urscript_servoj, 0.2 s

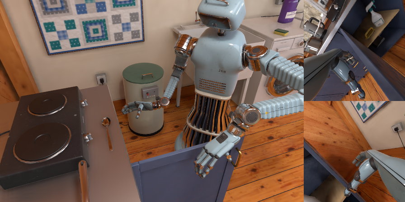R joints -30 18 -4 100 93 53 24, 279 -471 596, 96 -8 -26, -8 -100 -1, 99, tips 16 31 129, 25 147 127, 6 147 127, -12 147 123, -27 150 106. L joints 81 73 -73 111 67 -47 14, 594 140 790, 2 31 -95, -68 70 22, 108, tips 16 -23 126, 25 -155 127, 6 -155 127, -11 -156 122, -28 -156 103. Torso joints 243. Camera 1170 177 1512, -70 -38 -60, -46 89 -3
servoj([-0.5290, 0.3159, -0.0716, 1.7439, 1.6296, 0.9186, 0.4205]) # right
rq_move(20) # right
set_thumb([0.016, 0.031, 0.129]) # right
set_index([0.025, 0.147, 0.127]) # right
set_middle([0.006, 0.147, 0.127]) # right
set_ring([-0.012, 0.147, 0.123]) # right
set_little([-0.027, 0.150, 0.106]) # right
servoj([1.4168, 1.2725, -1.2713, 1.9455, 1.1608, -0.8266, 0.2472]) # left
rq_move(0) # left
set_thumb([0.016, -0.023, 0.126]) # left
set_index([0.025, -0.155, 0.127]) # left
set_middle([0.006, -0.155, 0.127]) # left
set_ring([-0.011, -0.156, 0.122]) # left
set_little([-0.028, -0.156, 0.103]) # left
set_torso([0.243])

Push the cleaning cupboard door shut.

servoj([-0.5371, 0.3167, -0.0701, 1.7408, 1.6206, 0.9234, 0.4314]) # right
set_thumb([0.016, 0.031, 0.128]) # right
set_index([0.024, 0.147, 0.127]) # right
set_little([-0.028, 0.149, 0.106]) # right
servoj([1.4062, 1.2700, -1.2740, 1.9424, 1.1541, -0.8149, 0.2402]) # left
